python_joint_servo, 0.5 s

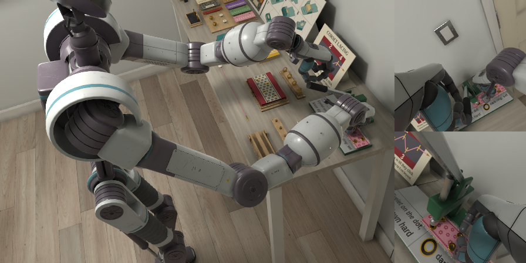R joints 51 12 -31 62 34 -58 1, 858 -61 26, -5 11 -99, 94 35 0, 1, tips 24 42 134, 27 73 136, 9 54 83. L joints 56 17 -42 103 19 -98 44, 726 8 267, 0 -1 -100, -100 0 0, 0, tips 24 -48 133, 28 -65 135, 9 -55 85. Torso joints 558. Base. Camera 189 -1028 1293, 6 69 -72, 95 -26 -17
right.servo_j([0.884, 0.203, -0.546, 1.090, 0.602, -1.017, 0.025])
right.gripper.move(0.001)
right.move_thumb(0.024, 0.042, 0.134)
right.move_index(0.027, 0.073, 0.136)
right.move_middle(0.009, 0.054, 0.083)
left.servo_j([0.970, 0.299, -0.730, 1.803, 0.333, -1.708, 0.773])
left.gripper.move(0.000)
left.move_thumb(0.024, -0.048, 0.133)
left.move_index(0.028, -0.065, 0.135)
left.move_middle(0.009, -0.055, 0.085)
torso.move(0.558)
base.move(0.000, 0.000, 0.000)

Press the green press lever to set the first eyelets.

right.servo_j([0.884, 0.200, -0.546, 1.080, 0.602, -1.008, 0.022])
right.gripper.move(0.000)
right.move_thumb(0.024, 0.046, 0.132)
right.move_index(0.027, 0.069, 0.134)
right.move_middle(0.009, 0.055, 0.083)
left.move_thumb(0.024, -0.050, 0.133)
left.move_index(0.028, -0.063, 0.134)
left.move_middle(0.009, -0.055, 0.086)
